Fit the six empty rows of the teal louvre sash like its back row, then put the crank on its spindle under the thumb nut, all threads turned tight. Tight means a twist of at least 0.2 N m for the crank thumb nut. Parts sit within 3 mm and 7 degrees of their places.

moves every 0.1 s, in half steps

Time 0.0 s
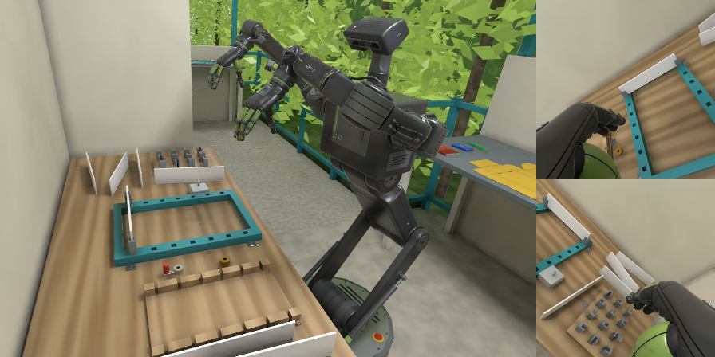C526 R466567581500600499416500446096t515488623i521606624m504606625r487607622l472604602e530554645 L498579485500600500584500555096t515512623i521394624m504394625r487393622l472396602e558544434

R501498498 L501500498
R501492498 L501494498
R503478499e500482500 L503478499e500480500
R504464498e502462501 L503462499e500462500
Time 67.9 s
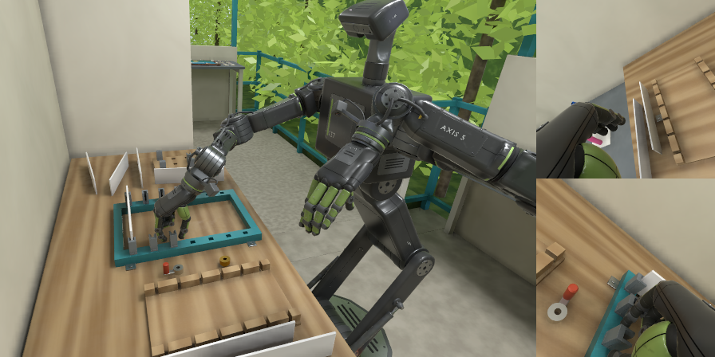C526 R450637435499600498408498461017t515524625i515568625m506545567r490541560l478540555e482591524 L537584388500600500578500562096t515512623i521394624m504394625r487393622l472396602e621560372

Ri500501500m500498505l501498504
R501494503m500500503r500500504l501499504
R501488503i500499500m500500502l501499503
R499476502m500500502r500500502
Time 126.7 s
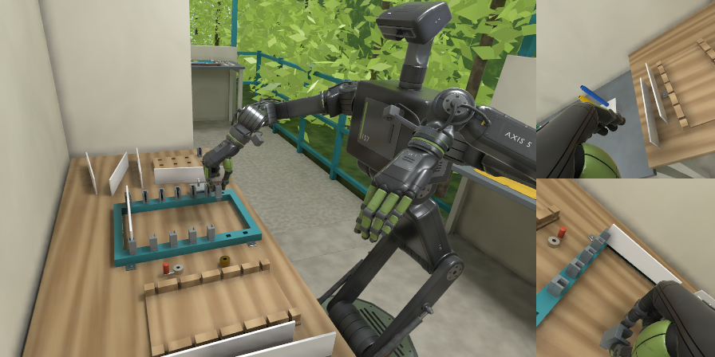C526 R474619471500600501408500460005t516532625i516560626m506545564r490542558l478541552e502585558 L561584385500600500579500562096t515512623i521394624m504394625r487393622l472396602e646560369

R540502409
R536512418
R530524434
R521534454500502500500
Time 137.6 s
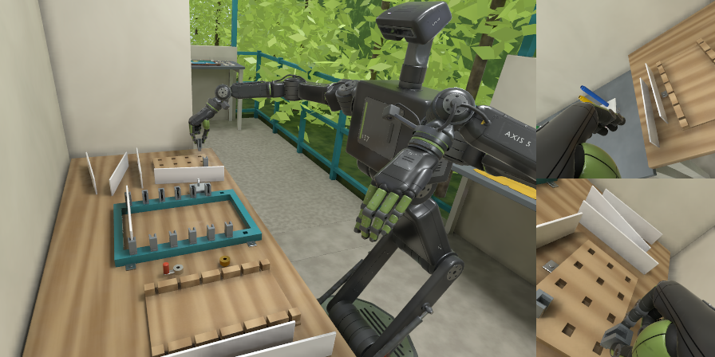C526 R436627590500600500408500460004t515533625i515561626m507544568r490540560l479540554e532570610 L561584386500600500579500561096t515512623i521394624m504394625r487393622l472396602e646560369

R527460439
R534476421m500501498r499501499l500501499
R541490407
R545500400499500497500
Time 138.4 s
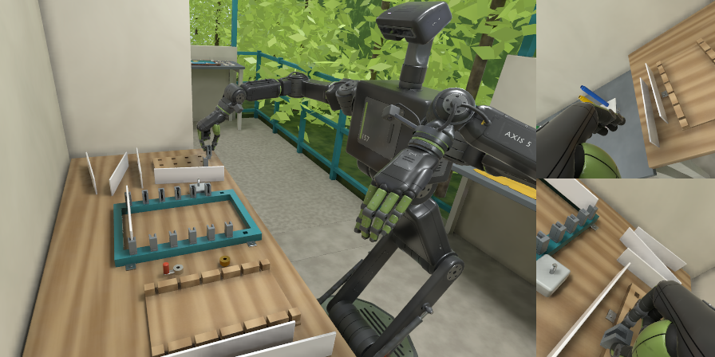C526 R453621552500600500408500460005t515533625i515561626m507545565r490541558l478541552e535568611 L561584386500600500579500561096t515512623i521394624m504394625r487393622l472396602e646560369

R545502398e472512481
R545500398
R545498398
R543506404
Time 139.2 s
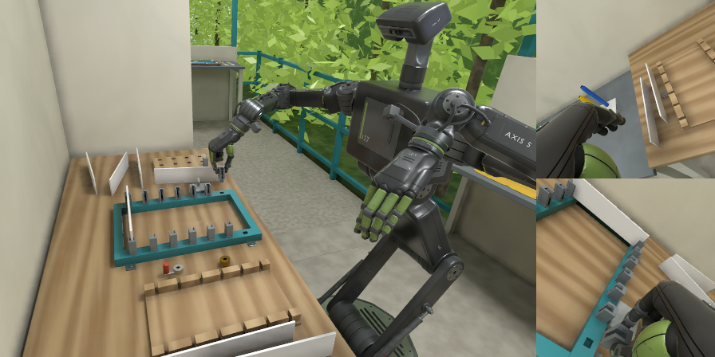C526 R470625514500600500408500461005t515533625i515561626m507545565r490541558l478541552e520578597 L561584386500600500579500561096t515512623i521394624m504394625r487393622l472396602e646560369

R508526488
R503518499
hold
hold
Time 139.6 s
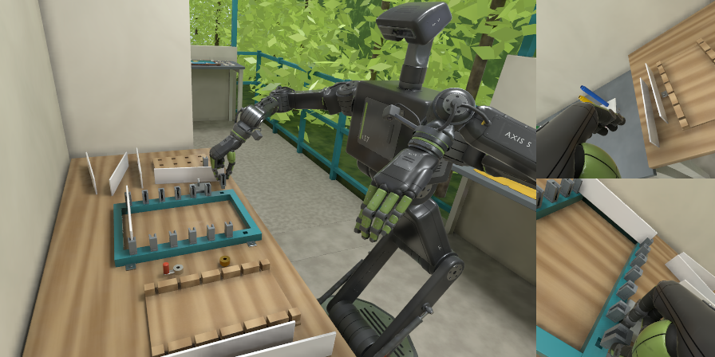C526 R471629512500600500408500461005t515533625i515561626m507545565r490541558l478541552e519580596 L561584386500600500579500561096t515512623i521394624m504394625r487393622l472396602e646560369

hold
hold
R500504500499502502500
R500512500497502505500
R500514500498502506500
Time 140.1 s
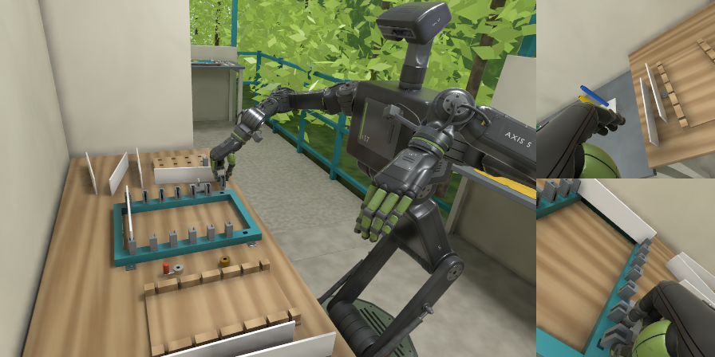C526 R471631512498600498408497461005t515533625i515561626m507545565r490541558l478541552e520581596 L561584386500600500579500561096t515512623i521394624m504394625r487393622l472396602e646560369

R499512502
hold
R500502500
hold
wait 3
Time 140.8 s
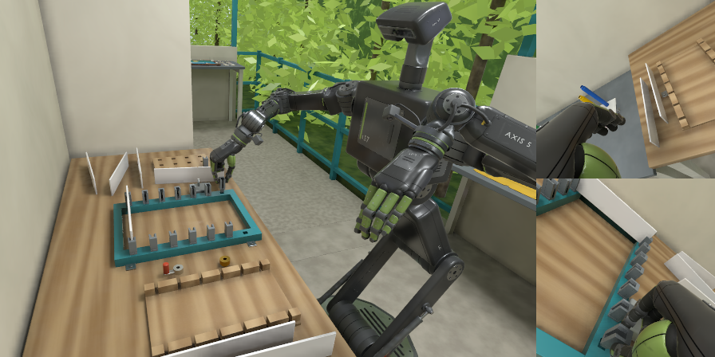C526 R471632512497600499408497462005t515533625i515561626m507545565r490541558l478541552e520582596 L561584386500600500579500561096t515512623i521394624m504394625r487393622l472396602e646560369

hold
R500498500
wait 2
R503500499500502500500
hold
R503504499
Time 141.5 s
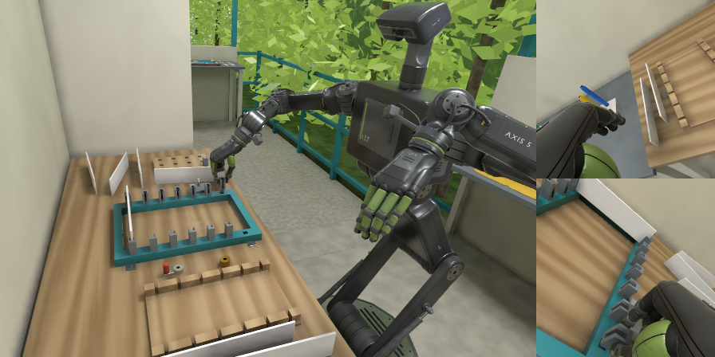C526 R471632512497600499407497463005t515533625i515561626m507545565r490541558l478541552e520582596 L561584386500600500579500561096t515512623i521394624m504394625r487393622l472396602e646560369

R502510501
R500518500
R500524500
R502516501
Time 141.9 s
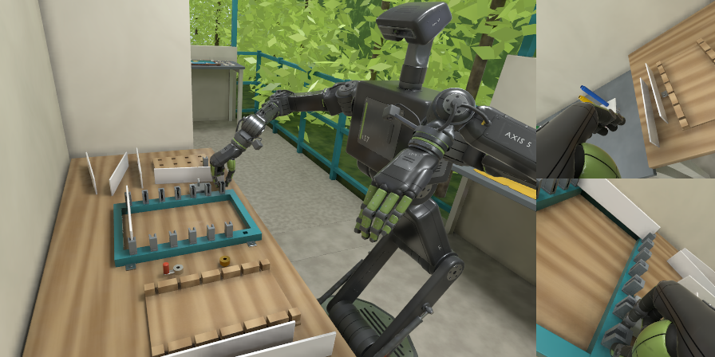C526 R471637512497600499407497463005t515533625i515561626m507545565r490541558l478541552e520583596 L561584386500600500579500561096t515512623i521394624m504394625r487393622l472396602e646560369

hold
R502500501
hold
Rt501507498i501493498r500501499
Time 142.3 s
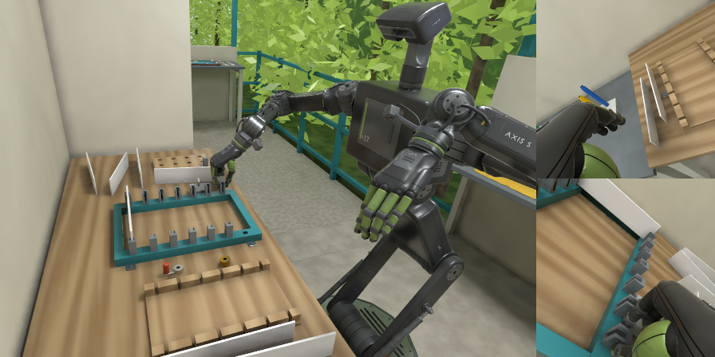C526 R471637512497600498407497463005t515532625i515561626m507545565r490542558l478541552e520584596 L561584386500600500579500561096t515512623i521394624m504394625r487393622l472396602e646560369

Rt500502499i500498499r500501500
Rt500499500i500501500r500499500
Rt500497500i500503500r500499500
Rt500495500i499505500
Rt500492499i499508499m500499503r500500503l500498502
Rt500495500i499505500m500499504r500499504l501498503
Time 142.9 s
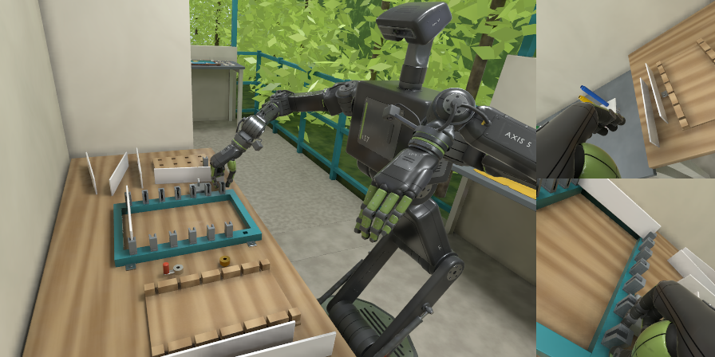C526 R471637512497600499407497463013t515527625i515566626m507545566r490541558l478540553e520584596 L561584386500600500579500561096t515512623i521394624m504394625r487393622l472396602e646560369

Rt500498500i500502500l500499505
R500498500m500498504
R500494500m499499504r500500502l500500503
R500486500r500500502
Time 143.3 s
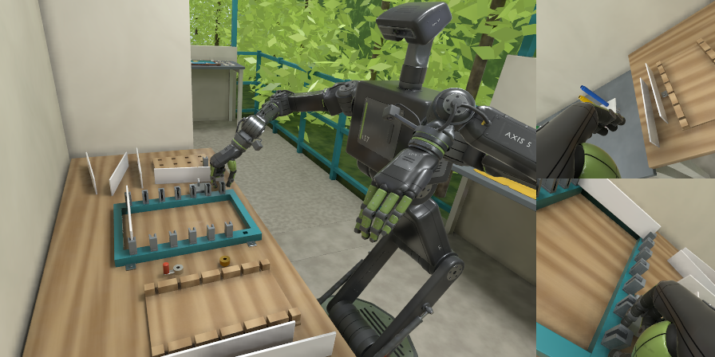C526 R471636512497600498407497463015t515525625i515569626m507542571r490540562l478539558e520584596 L561584386500600500579500561096t515512623i521394624m504394625r487393622l472396602e646560369

R501474503t500501500r500500502l501500502
R499462504m500501502r500500502
R494458516r500500502
R486458532r500500502
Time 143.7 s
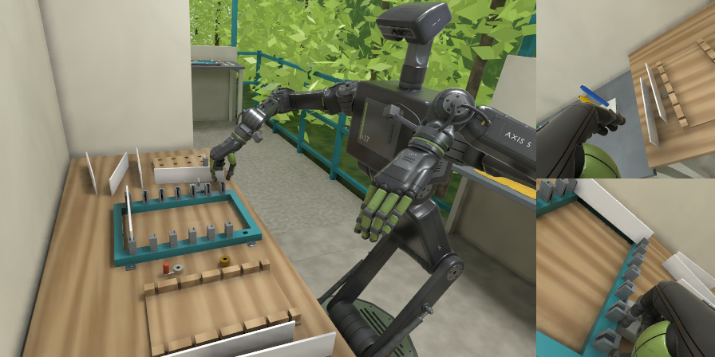C526 R470629513497600499407497463015t515526625i515569626m506543573r490540565l479539560e520581597 L561584386500600500579500561096t515512623i521394624m504394625r487393622l472396602e646560369

R478468555
R469478571
R465488585
R461496590499498497500m500500501
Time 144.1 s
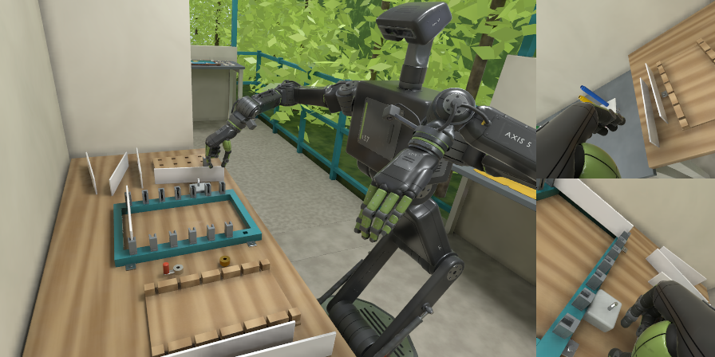C526 R464624528497600499407497463015t515526625i515569626m506543574r490540566l479539560e527574605 L561584386500600500579500561096t515512623i521394624m504394625r487393622l472396602e646560369

R460498591
R462498592
R462498592
R460498591500498500500
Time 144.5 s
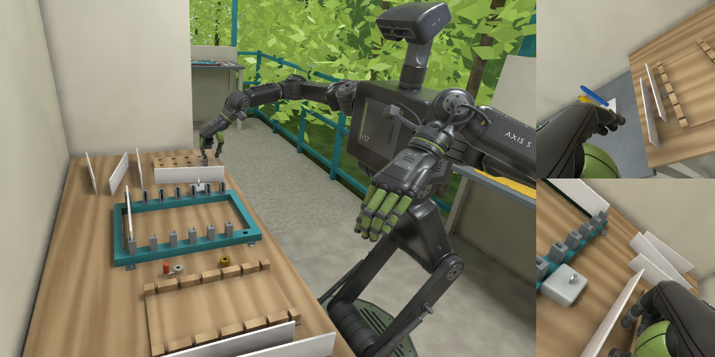C526 R455625548499600499408499462015t515526625i515569626m506543574r490540566l479539560e534570611 L561584386500600500579500561096t515512623i521394624m504394625r487393622l472396602e646560369

R462504585501498498500
R469510575
R475518558
R482522541
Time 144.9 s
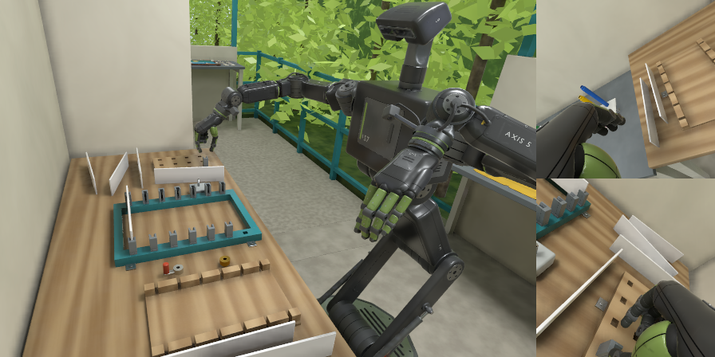C526 R447627564500600499408500461015t515526625i515569626m506543574r490540566l479539560e536569612 L561584386500600500579500561096t515512623i521394624m504394625r487393622l472396602e646560369

R493522522
R499516509
R499508502
R501502498
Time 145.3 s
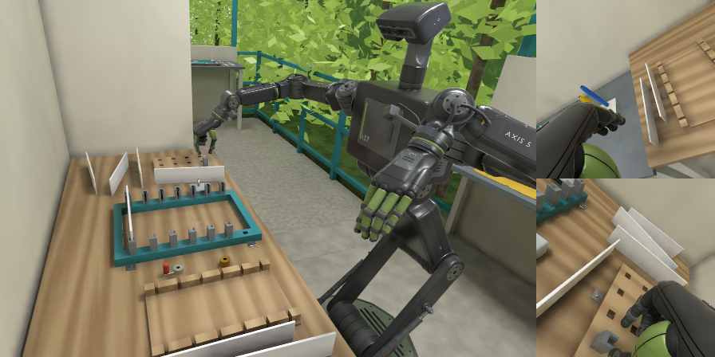C526 R446631567500600499408500461015t515526625i515569626m506543574r490540566l479539560e535569612 L561584386500600500579500561096t515512623i521394624m504394625r487393622l472396602e646560369

hold
hold
R501506498502498501500t500499500
R501516498
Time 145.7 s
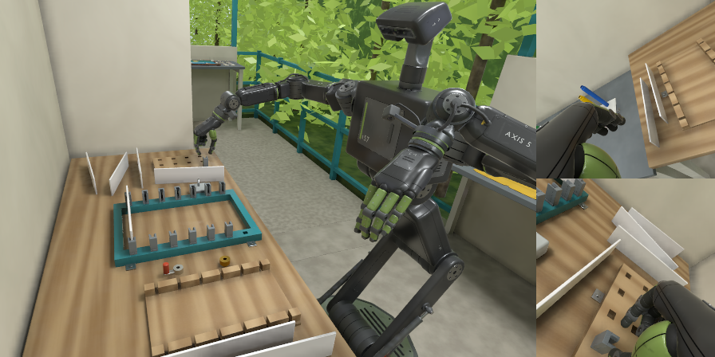C526 R446631567500600500408500460015t515526625i515569626m506543574r490540566l479539560e535569612 L561584386500600500579500561096t515512623i521394624m504394625r487393622l472396602e646560369

R502526497500498500500
R503530499
R503528499
R500520500
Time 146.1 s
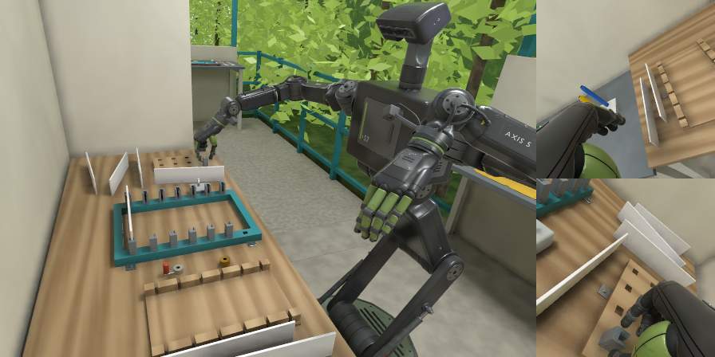C526 R447637567500600500409500459016t515525625i515569626m506543574r490540566l479539560e535571611 L561584386500600500579500561096t515512623i521394624m504394625r487393622l472396602e646560369

R500510500e497498498
Re498496499
hold
hold
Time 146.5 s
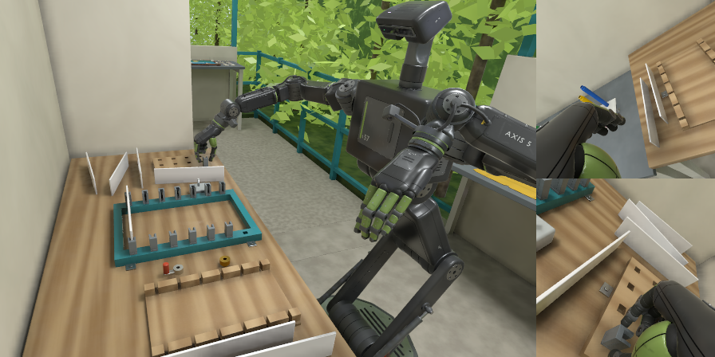C526 R446639567500600500409500460016t515525625i515569626m506543574r490540566l479539560e534571611 L561584386500600500579500561096t515512623i521394624m504394625r487393622l472396602e646560369

Rt500506500i500493500
hold
Rt500506500i500492500
Rt500505500i501492500
